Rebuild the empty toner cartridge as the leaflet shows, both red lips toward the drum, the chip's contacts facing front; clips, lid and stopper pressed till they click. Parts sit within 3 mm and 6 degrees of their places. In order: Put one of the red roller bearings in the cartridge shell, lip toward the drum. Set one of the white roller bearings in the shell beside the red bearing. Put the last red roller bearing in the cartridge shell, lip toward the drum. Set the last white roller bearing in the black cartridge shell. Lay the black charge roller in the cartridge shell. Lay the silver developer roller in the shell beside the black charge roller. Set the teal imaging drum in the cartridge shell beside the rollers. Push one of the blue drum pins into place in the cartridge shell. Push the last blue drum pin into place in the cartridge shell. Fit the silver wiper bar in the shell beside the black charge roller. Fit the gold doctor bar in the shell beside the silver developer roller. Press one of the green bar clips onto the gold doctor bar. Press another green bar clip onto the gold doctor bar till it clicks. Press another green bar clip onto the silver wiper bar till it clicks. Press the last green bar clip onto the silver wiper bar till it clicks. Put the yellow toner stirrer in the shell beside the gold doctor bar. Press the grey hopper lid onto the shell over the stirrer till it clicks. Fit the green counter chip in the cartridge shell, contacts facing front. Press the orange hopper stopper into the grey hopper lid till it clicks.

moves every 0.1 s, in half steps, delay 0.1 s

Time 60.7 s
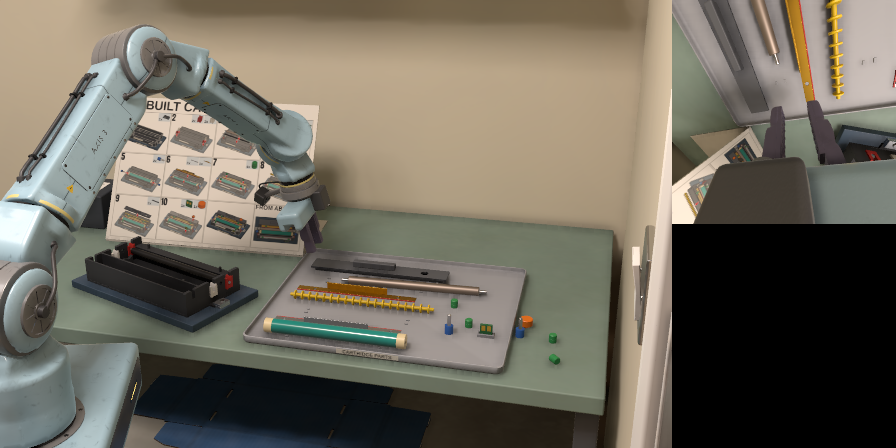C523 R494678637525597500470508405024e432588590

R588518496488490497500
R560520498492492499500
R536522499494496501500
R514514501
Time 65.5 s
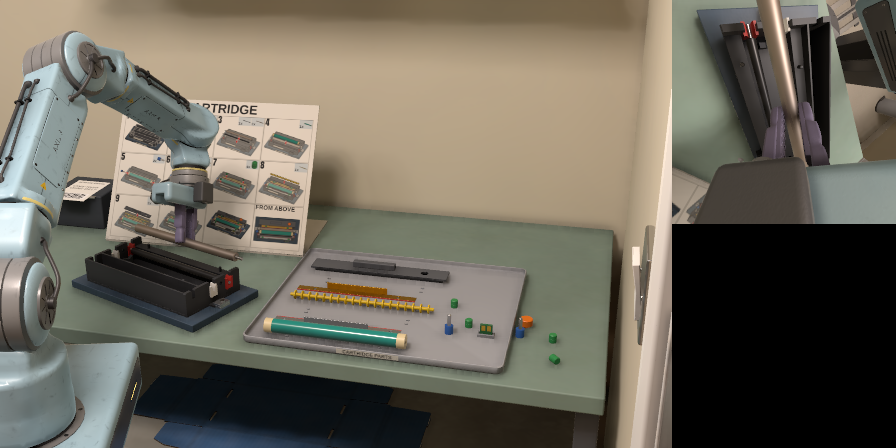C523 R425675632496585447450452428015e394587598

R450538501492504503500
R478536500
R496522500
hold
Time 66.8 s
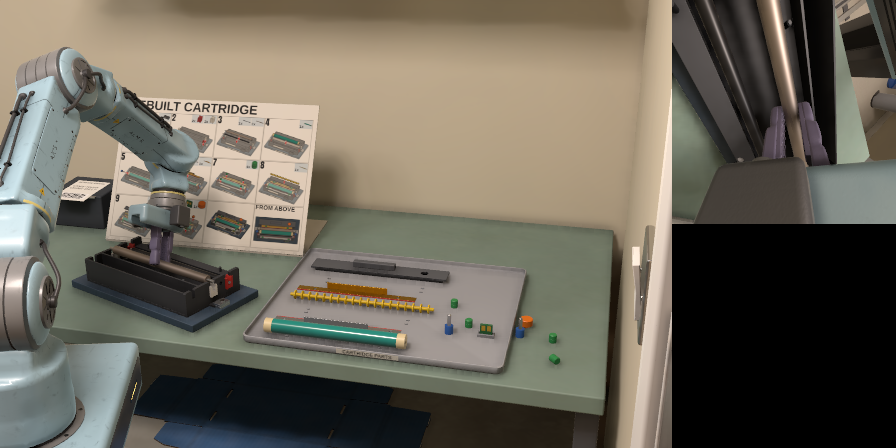C523 R418685632494583444449449431015e392594602

R500508500
R500510500
R500510500
R500506500500500500510
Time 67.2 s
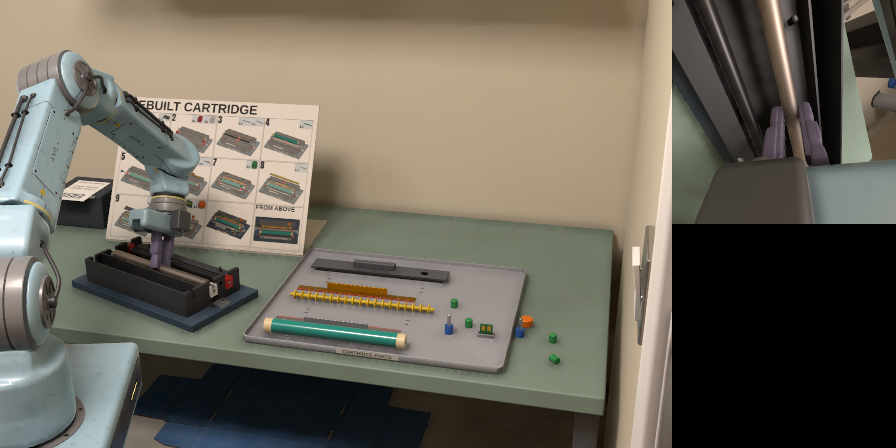C523 R418687632494583444449449431015e392595602

R500504500500500500505
hold
hold
hold
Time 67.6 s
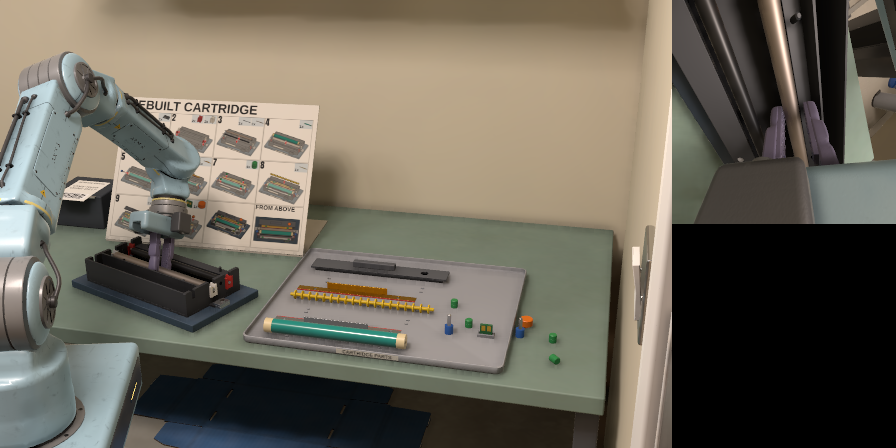C523 R418688632494583444449449431020e392595603

hold
R501492506
R501482510
R501468506
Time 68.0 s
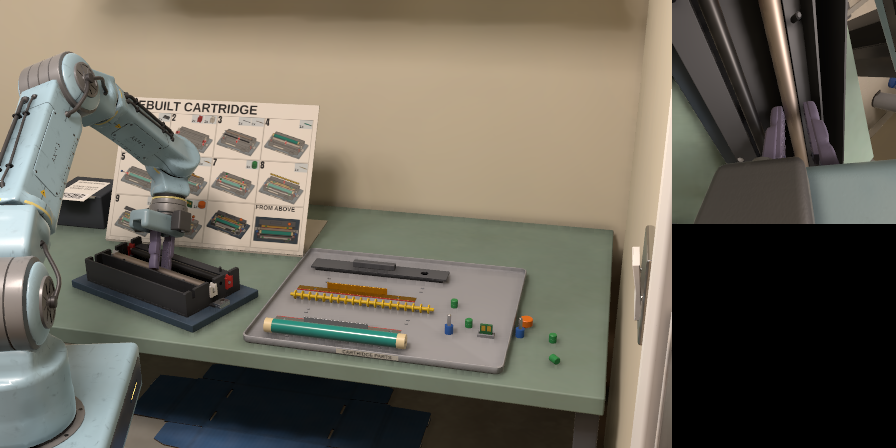C523 R418686634494583444449449431020e392595602

R504458498502500500512
R523450484506498501500
R549452467512494503500
R576470451520492502500
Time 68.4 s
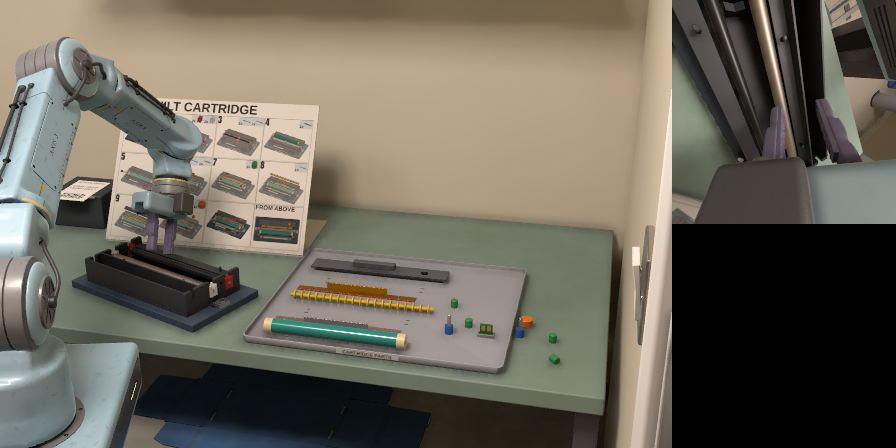C523 R424676630494585448451453427032e394585597

R589490439526490501500
R596502434528488503500
R598508432528486503500
R596510434528488501500
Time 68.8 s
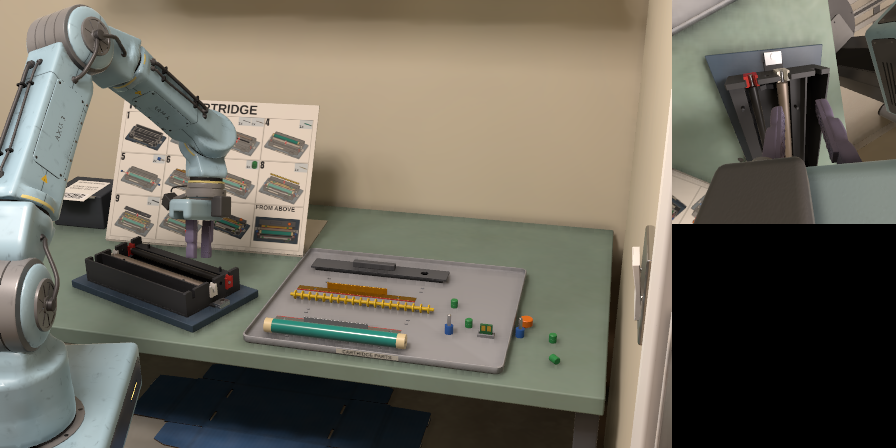C523 R445676616496594467459468415032e406573586

R594510437528488499500
R596510436528486497500
R596512436526486498500
R587512441524488498500
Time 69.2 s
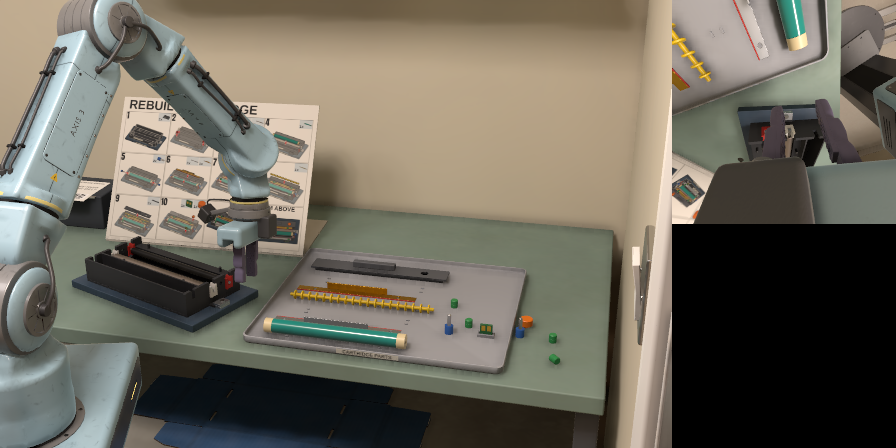C523 R463678604498599485467485407032e417568578

R570512453520492498500
R549514465514494499500
R530514479508496499500
R513510493504498500500
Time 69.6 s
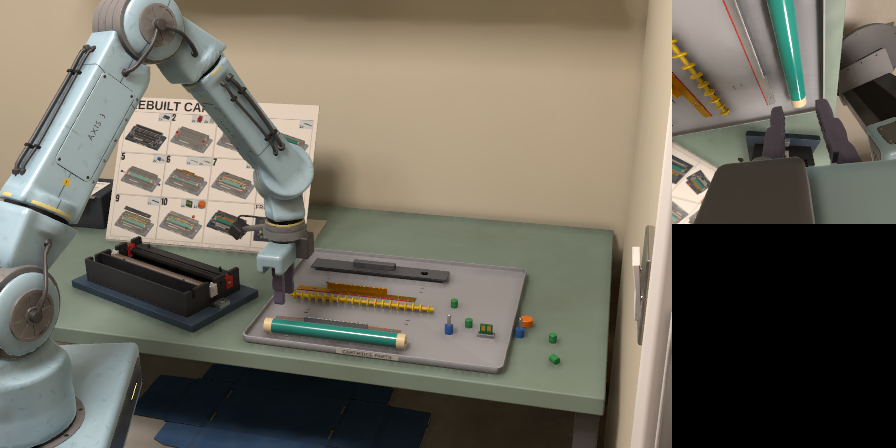C523 R477681594499600499473499404032e433566567

hold
R500500500
hold
R502500498
R516506494
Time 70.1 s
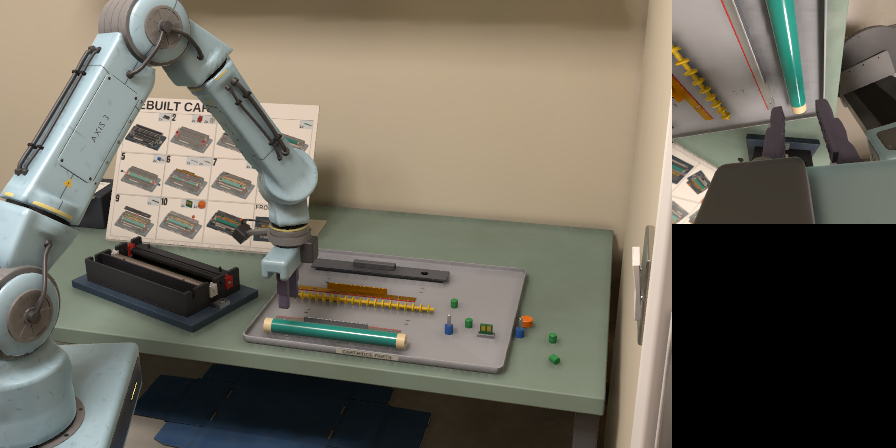C523 R478682594499600500473499404032e434566567

R531514491
R547520487
R557524484
R561526482e541532504
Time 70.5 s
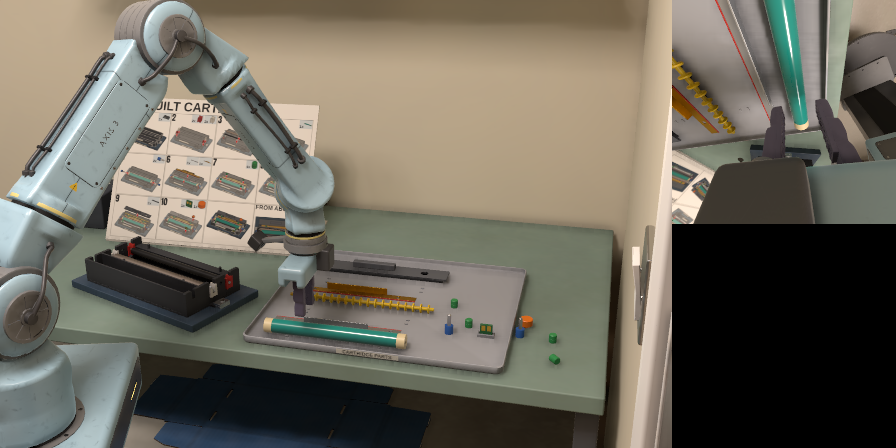C523 R488686591499600499473499404032e442571567

R555526483500498500500e536530503
R535528489e530526501
R515528492e520520502
R504522496e512512503
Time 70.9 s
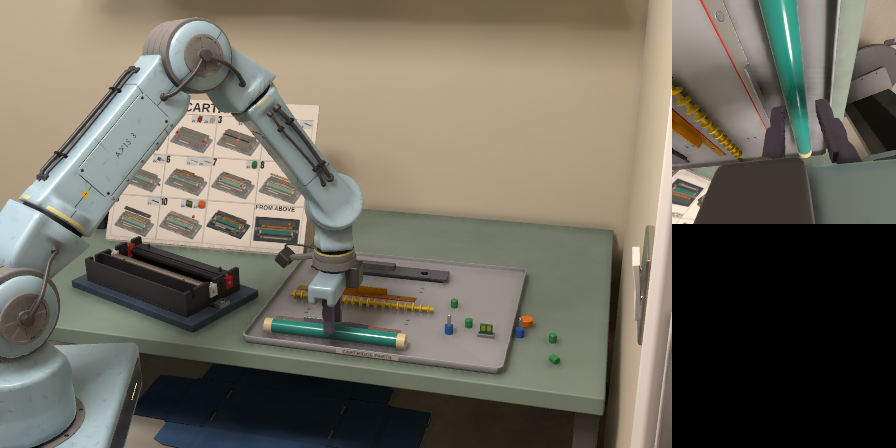C523 R496692588499600500474499404032e448577567

R500518496e508508503
Re504504502
hold
hold
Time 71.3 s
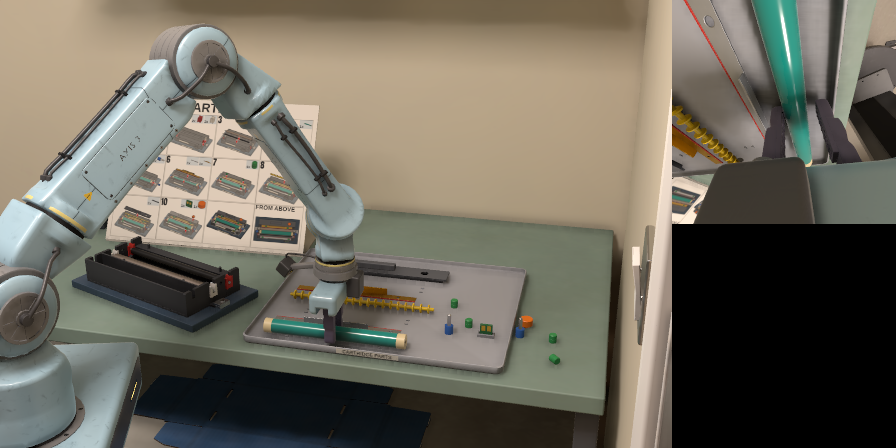C523 R496694588499600500474499404032e450578568

R500500498500500500486
hold
R500500500
hold
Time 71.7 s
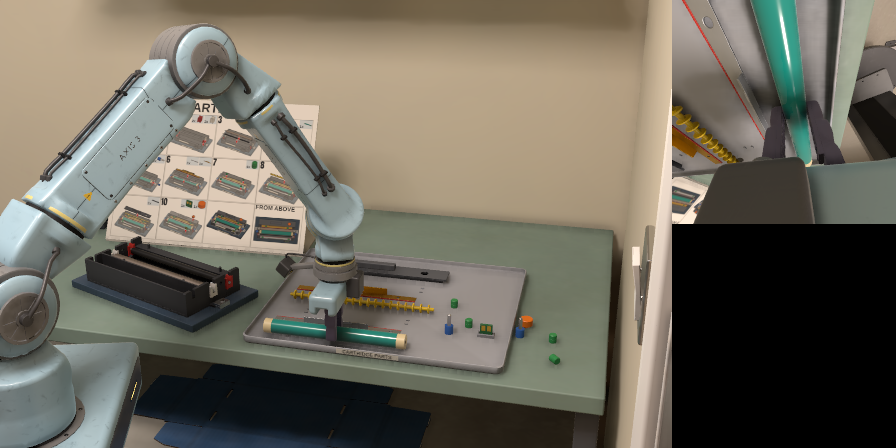C523 R496694587499600500474499404023e450578568

hold
R500500500500500500493
R500500500500500500504
hold
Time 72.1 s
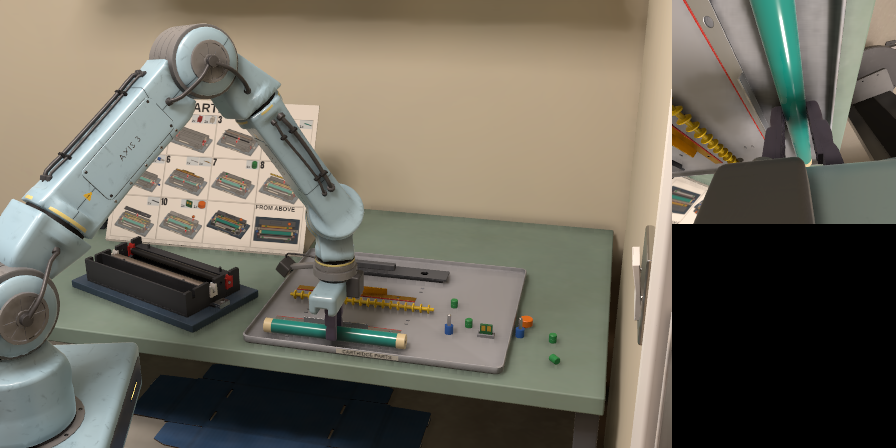C523 R496694588499600500474499404023e450578568

hold
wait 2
R500480500
R498456502
R485438509500502500500
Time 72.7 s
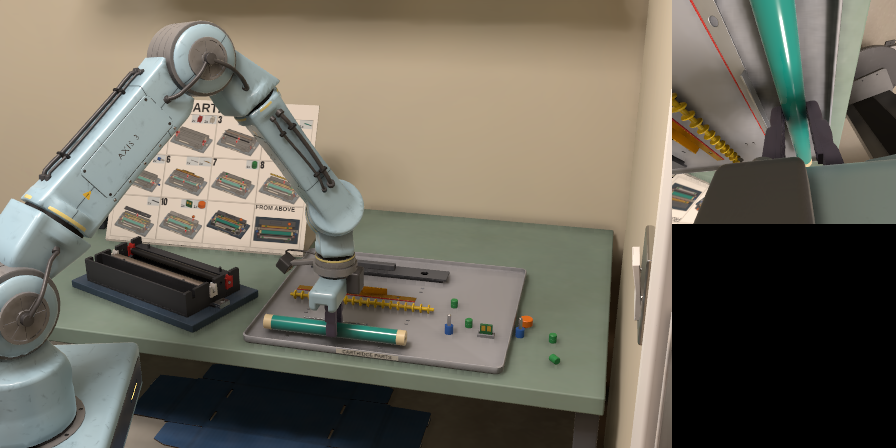C523 R496690588499600500474499404023e448575567

R468430521500506500500
R440438540498508500500
R419456554498510500500
R410472563498514500500
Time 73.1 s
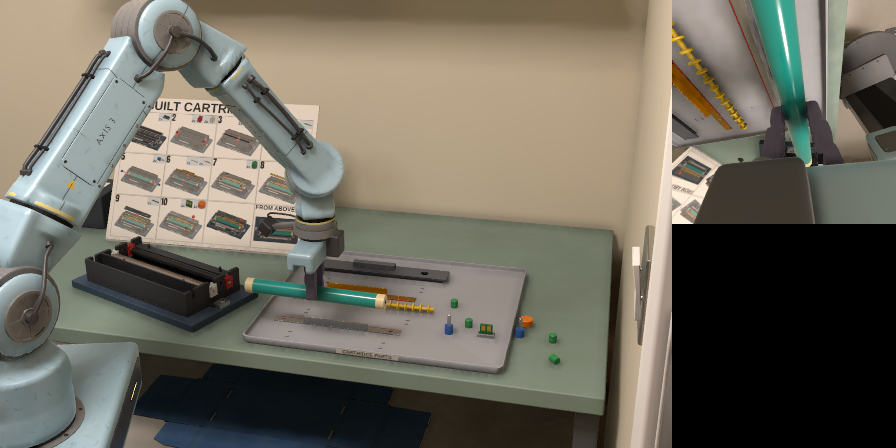C523 R484677596500600499468499405023e434566568

R406482563498514502500
R404488568500514502500
R404490568500514500500
R404490566500512500500
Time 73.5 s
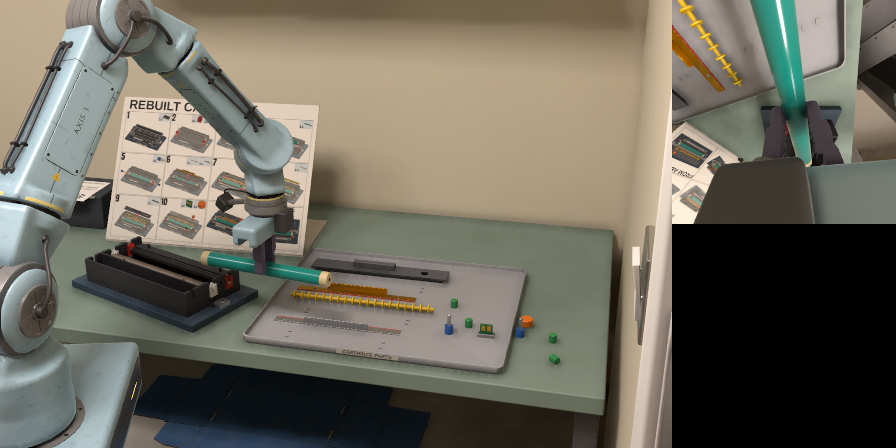C523 R463673610499600498458498409023e418564573

R402490566498512502500
R406492565498514502500
R404492568500514500500
R402496568500514500500
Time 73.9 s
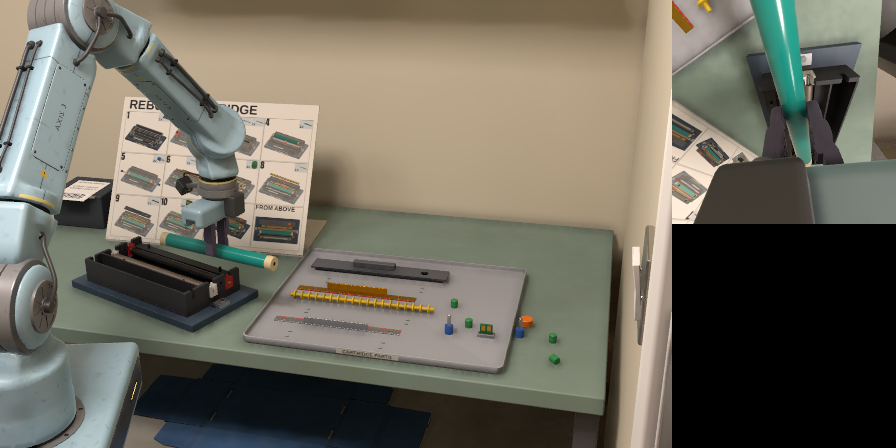C523 R444672623498600497449497414023e408564577

R410502563498512502500
R421518556498510502500
R438530542500508500500
R464536524
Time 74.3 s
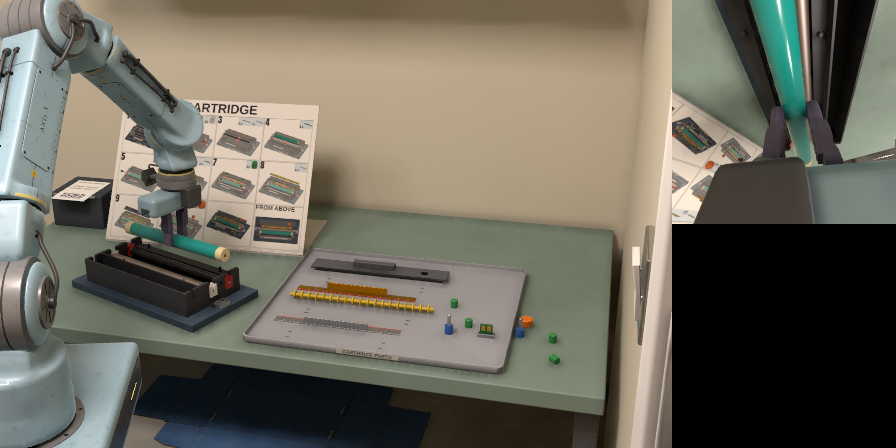C523 R425674636498600496442496419023e395568583

R487534509
R500520502
hold
R500498500500502500500
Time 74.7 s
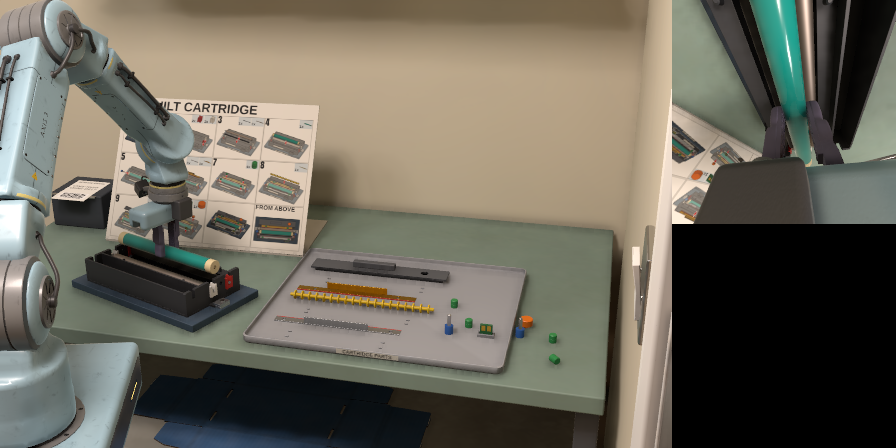C523 R422680638498600497441496419023e393572587

hold
R500500500
hold
R502502500500498500500
R502504500500498502500
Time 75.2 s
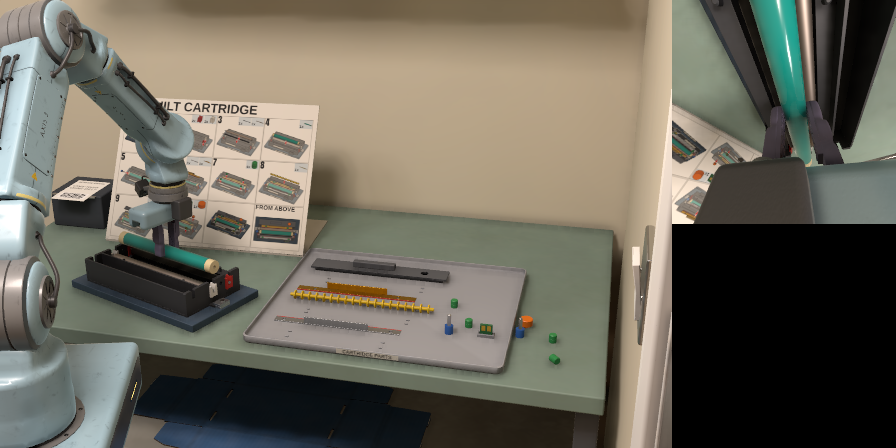C523 R422680638498600496441496420023e393573587

R500506500
R500508500
R500510500
R500510500
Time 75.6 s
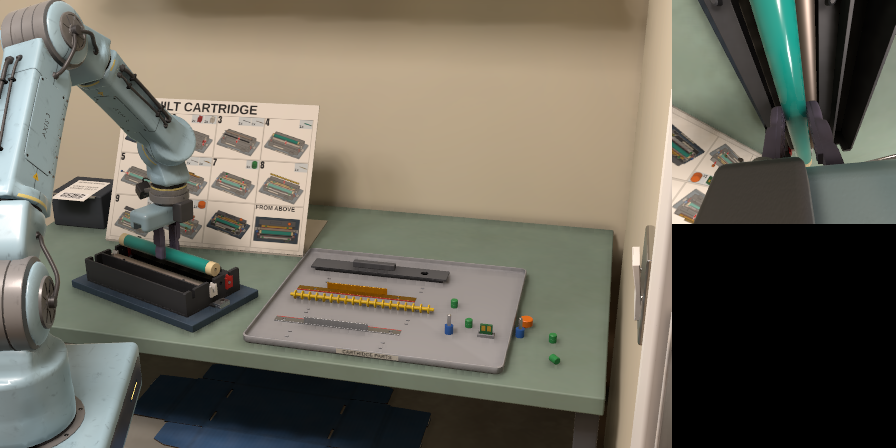C523 R422681638497600497441496419023e394573588

R500510498
R500508498
R500508500
R500510500
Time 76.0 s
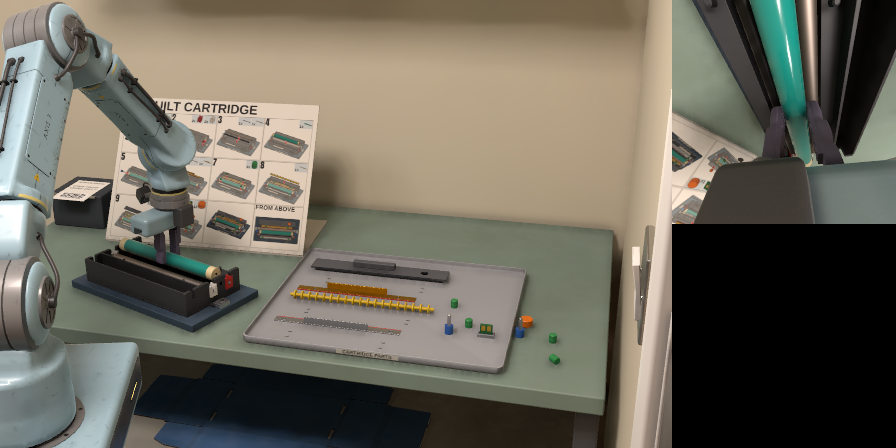C523 R422683638497600497441495419023e394574589

R500510500
R500508500500500500510
R500504500500500500506
R500502500
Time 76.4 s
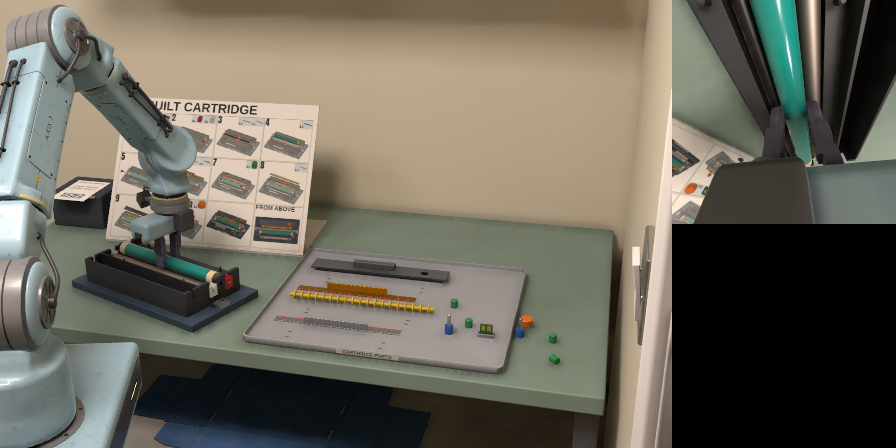C523 R422685638497600497441495419029e394575590

hold
R500500500
hold
hold
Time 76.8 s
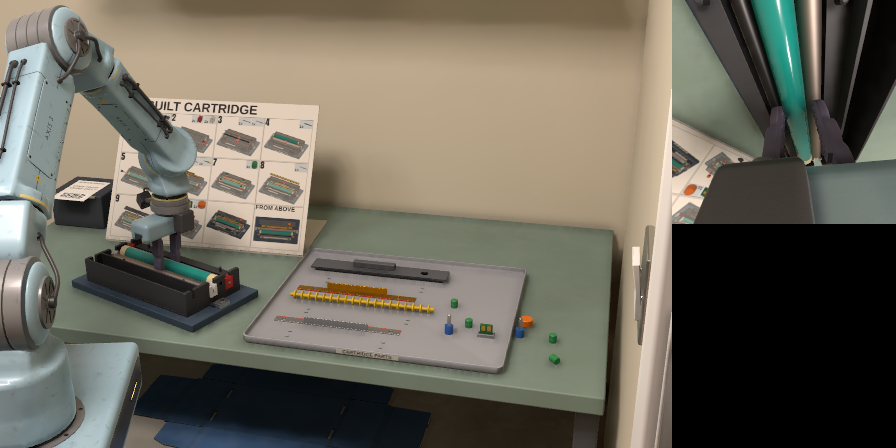C523 R422685638497600497441495419029e394575590

R500486500
R502468502
R512450497502502500500
R529444489506504501493
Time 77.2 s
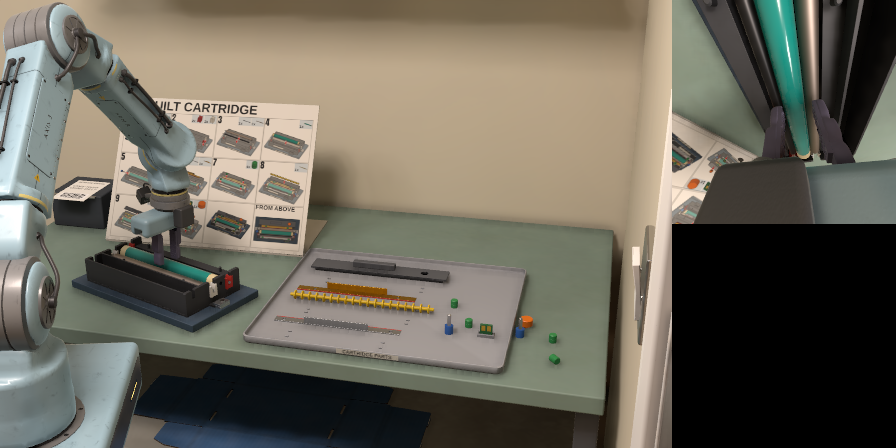C523 R423681638497600497441496419029e394572587

R562454476513508507500
R593476463519510510500
R608490457523512512500
R608498457523512512500
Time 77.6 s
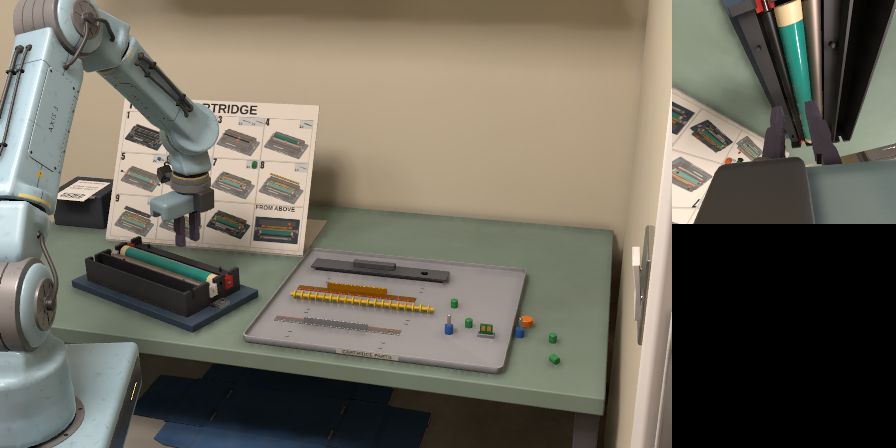C523 R438672632492599508436501423022e409565578

R610504457523514512500e595498463
R610506457523514512500
R610504457521512514500
R608504457521512514500
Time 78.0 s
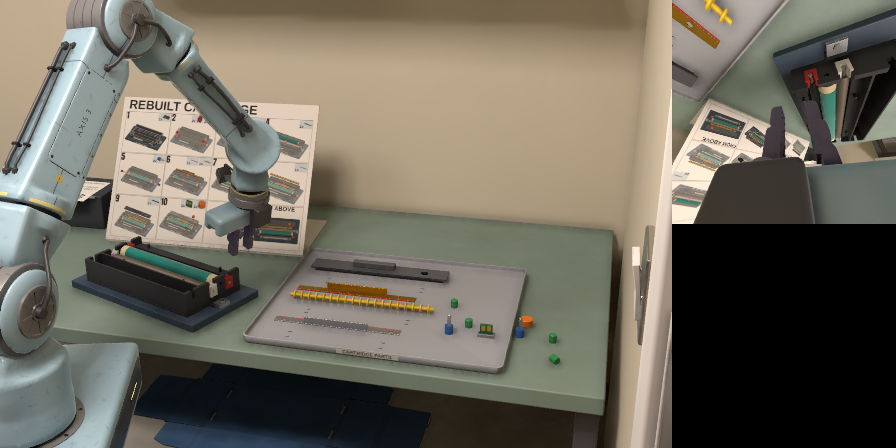C523 R460673624485596525429507430022e425565571

R608506457521512514500
R612504457522512516500
R612504457522512516500
R608504457522512516500
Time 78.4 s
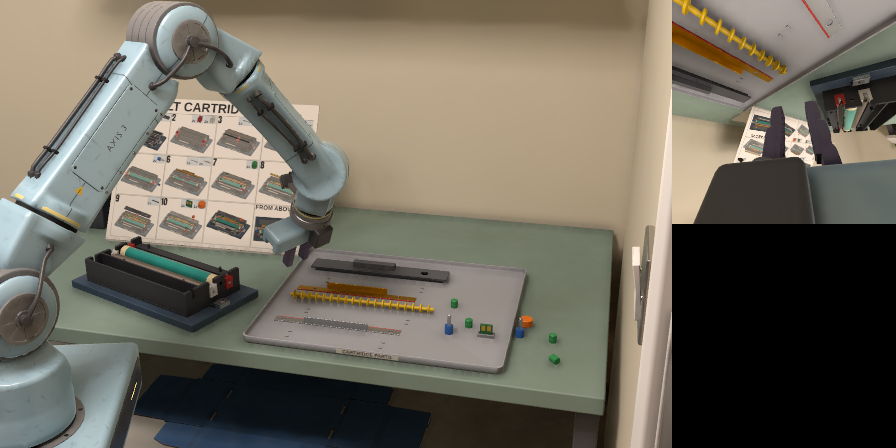C523 R487674613477587544421509439022e451572559

R610504455522510516500
R612504455522510518500
R608504457520510518500
R606504458520510518500
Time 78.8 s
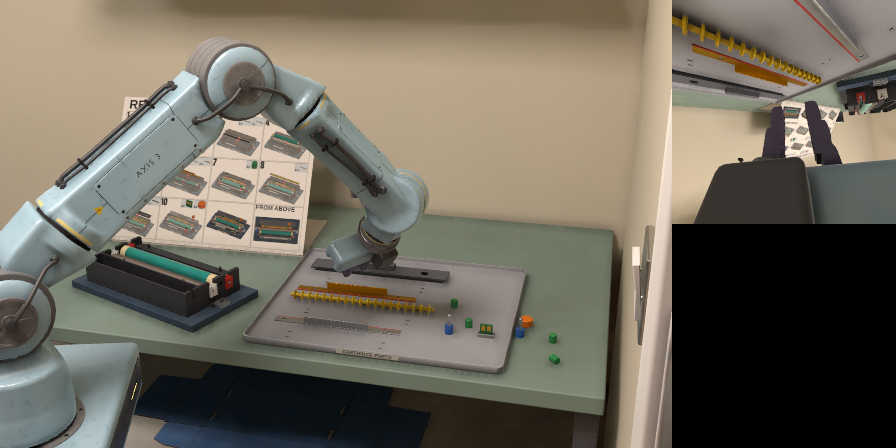C523 R512675604470575559415507448022e470586547

R607504460520510518500
R605506460520508518500
R593514463518508516500
R579522468515506513500
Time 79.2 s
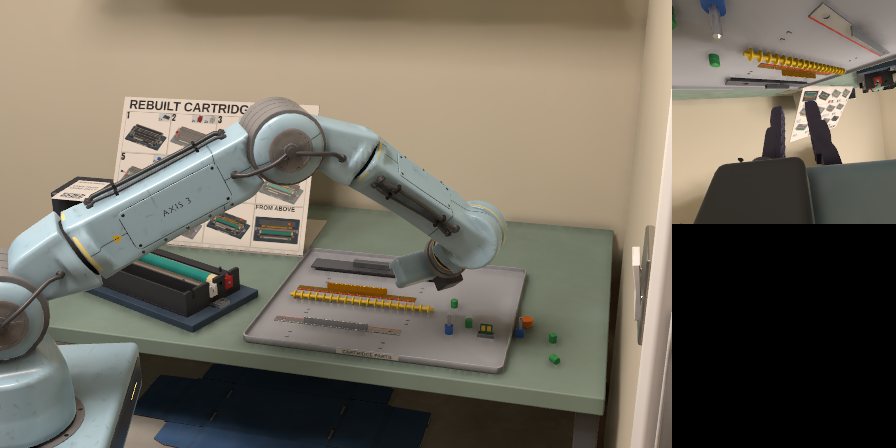C523 R532675596465562570411503454022e482601539

R550526481509504509500
R527530491505502506500
R510518501
hold
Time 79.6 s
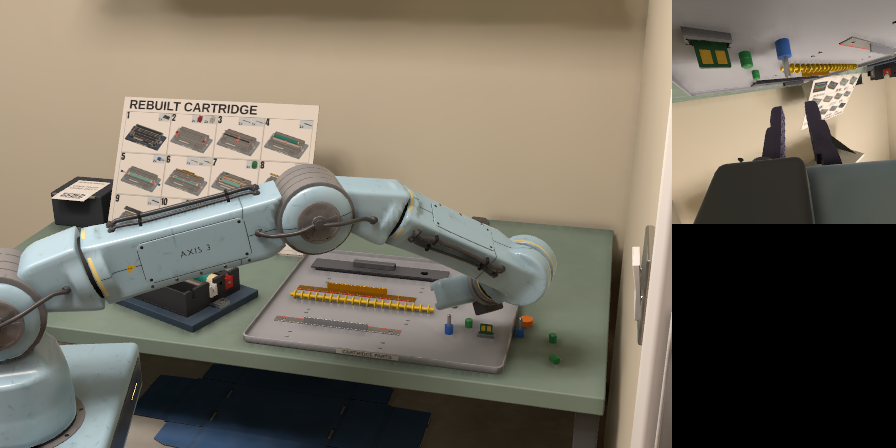C523 R544681590463554576410499456022e490622534

hold
R498500500
hold
R500502500
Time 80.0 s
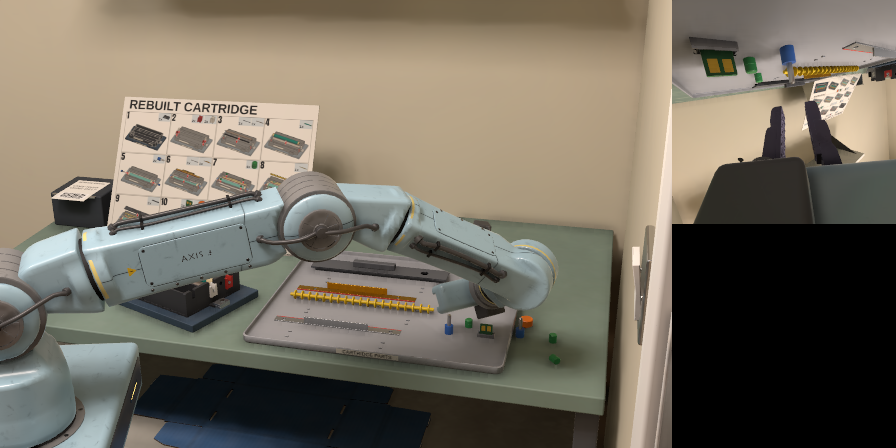C523 R545682591463554576410499457022e490622534

R498518500
R496538498
R496546496
R496546496
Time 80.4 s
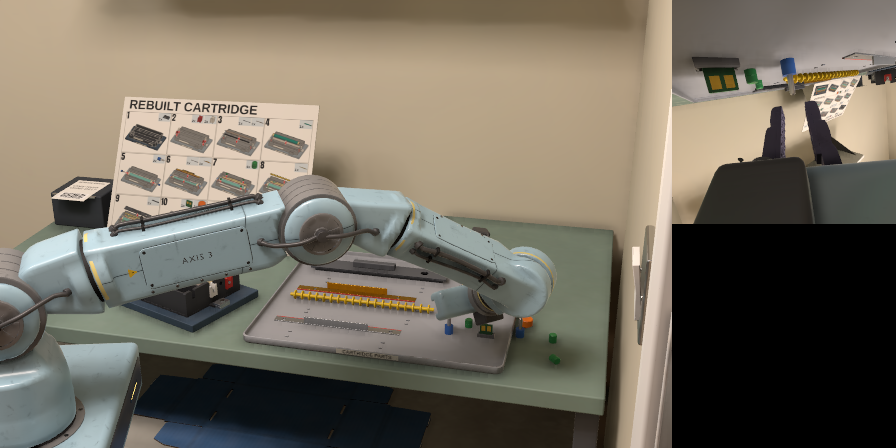C523 R544686591463554576410500457022e490624534

R496536498
R496526498
R498512498
hold
